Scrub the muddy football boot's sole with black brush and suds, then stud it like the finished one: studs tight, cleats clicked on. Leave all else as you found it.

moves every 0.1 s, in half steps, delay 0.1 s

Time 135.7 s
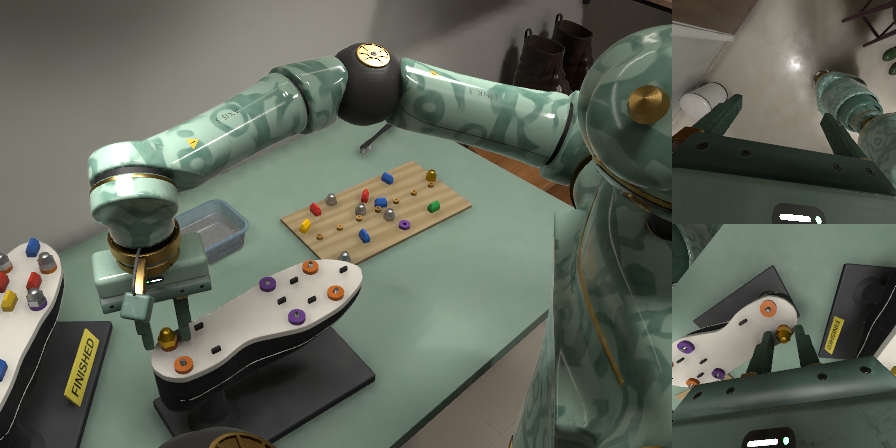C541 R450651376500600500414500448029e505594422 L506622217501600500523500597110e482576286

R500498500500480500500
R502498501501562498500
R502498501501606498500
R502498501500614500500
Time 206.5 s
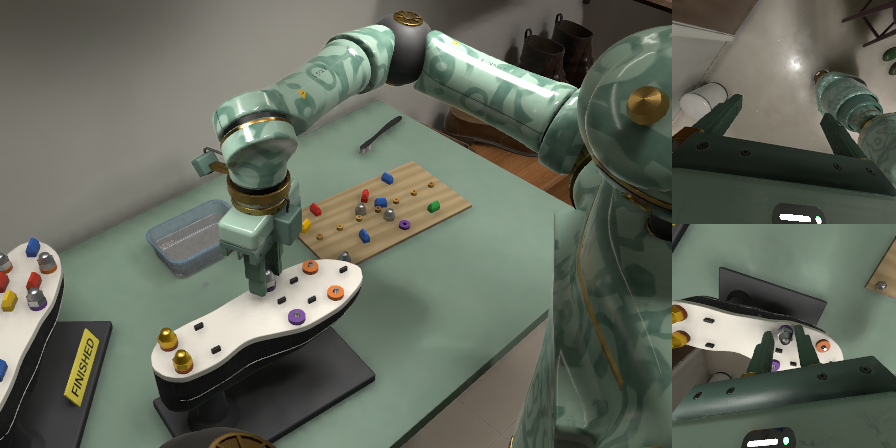C541 R476651399500600500521500598029e519599457 L506622217501600500523500597110e482576286

R502498501499388502500
R500498500499386502500
R500500500500386500500
R502500501500386500500
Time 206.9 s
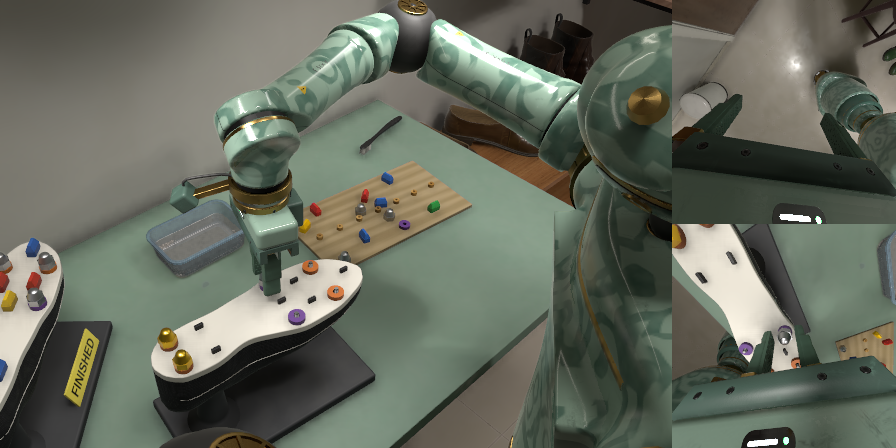C541 R476651399500600500442500581029e519595457 L506622217501600500523500597110e482576286

R502498501499386502500
R502498501499386502500
R500500500500384500500
R500498500500386500500
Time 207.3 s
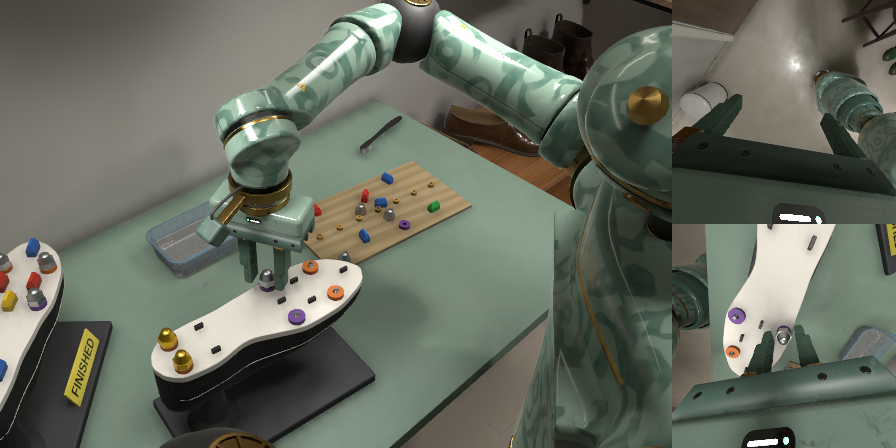C541 R476651399500600500401500512029e520591456 L506622217501600500523500597110e482576286

R502498499500386500500
R502498499499386502500
R500500500499386502500
R500500500499402502470
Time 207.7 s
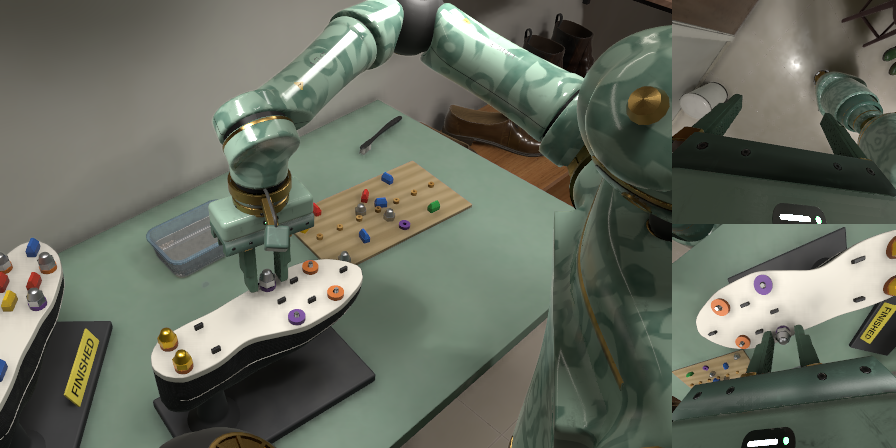C541 R476651399500600500425500434029e521589456 L506622217501600500523500597110e482576286

R502498501500480500500
R499498498500562500500
R499498498500606500500
R499498498500614500500
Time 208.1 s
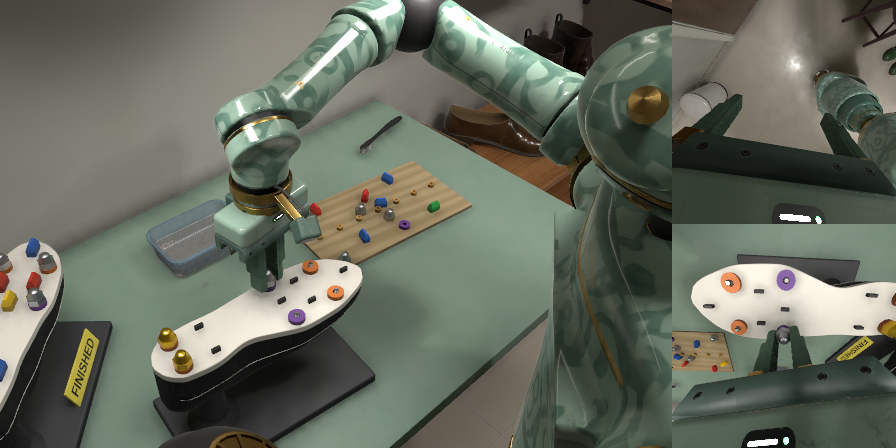C541 R476651399500600500424500435017e520589456 L506622218501600500523500597110e482576286

R499498498500616500500
R499498498500616500500
R499498498498616499500
R499498498498616499500e497526505
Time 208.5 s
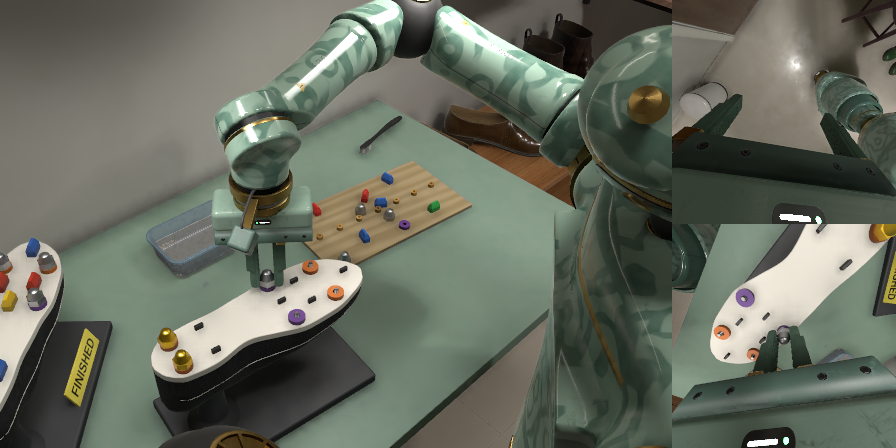C541 R476651399500600500401500513017e520592456 L506622218501600500523500597110e482576286

R499498498498616499500
R499498498500616500500
R499498498500618500500
R499498498498616499500
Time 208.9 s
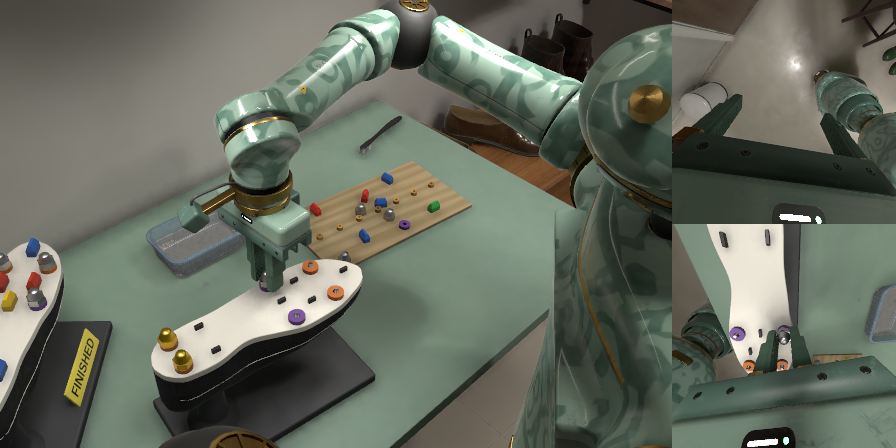C541 R476651399500600501443500582017e519596457 L506622218501600500523500597110e482576286

R499498498498616499500
R499498498498616499500
R499498498500616500500
R499498498500616500500
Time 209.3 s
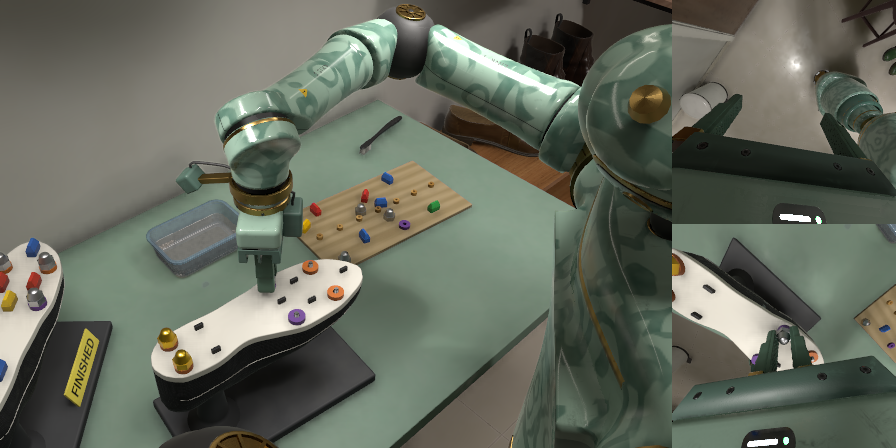C541 R476651399500600500522500597017e519600457 L506622218501600500523500597110e482576286

R499498498498616499500
R499498498498618499500
R499498498498616499500
R499498498501616498500
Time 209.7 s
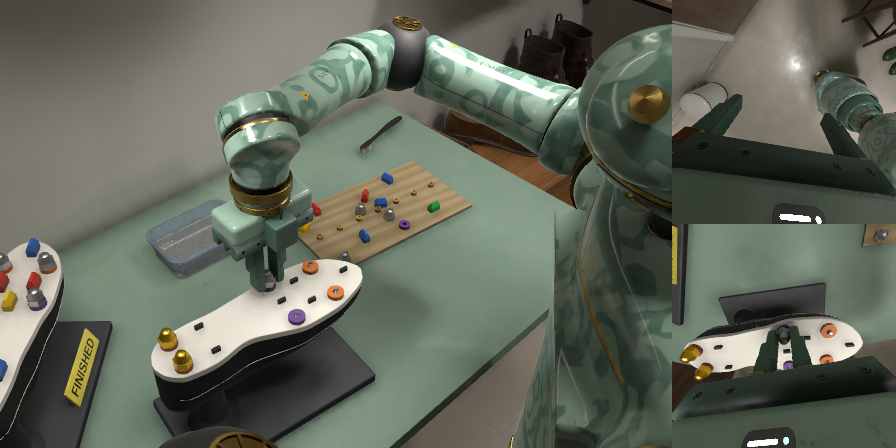C541 R476652399500600500587500549017e518605457 L506622218501600500523500597110e482576286

R499498498501616498500e495532495
R499498498498616499500
R499498498498616499500
R499498498498616499500
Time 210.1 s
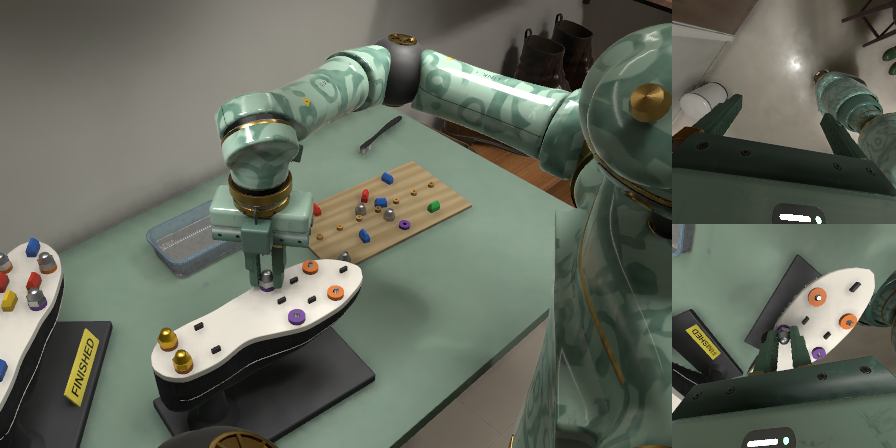C541 R476652399500600500595500468017e517611456 L506622218501600500523500597110e482576286

R499498498498614499500
R499498498500604500512
R501498498500566500500
R501498498498526499500
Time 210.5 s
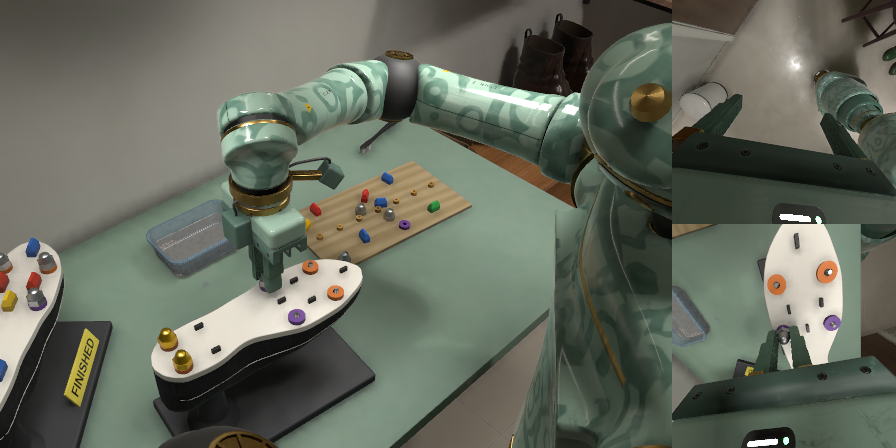C541 R476651399500600501547501412030e517615455 L506622218501600500523500597110e482576286

hold
hold
hold
hold
